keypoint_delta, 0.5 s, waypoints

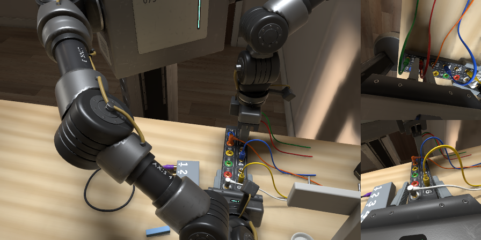R 123 556 399, 18 29 94, 98 0 -18, 60. L 163 540 521, 0 100 0, -19 0 -98, 11. Base. Camera 586, 0 68 73, 100 0 0

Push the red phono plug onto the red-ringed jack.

R501513498510495500490495504 L500489497503501513499500493 B500500500
